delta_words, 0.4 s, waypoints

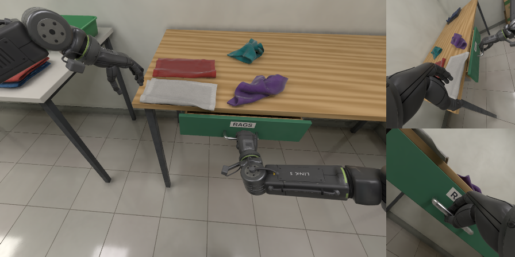R 170 525 412, 4 75 67, 5 -67 74, 0, tips 13 36 104, 18 44 104, 3 41 104, -11 45 102, -23 50 92. L -177 294 419, 7 100 5, -80 8 -59, 49, tips 12 -9 105, 18 -70 106, 4 -71 105, -10 -71 102, -23 -72 92. Base. Head 4 48. Camera 1223, 0 75 66, 100 0 0

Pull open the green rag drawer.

R up 3 near 15 tipaway 0t506536476i498481489m501495497r501495497l501493498 L near 1 tipaway 0 close 1t500500500i500500500m500500500r500500500l500500500 B500500500 E500500
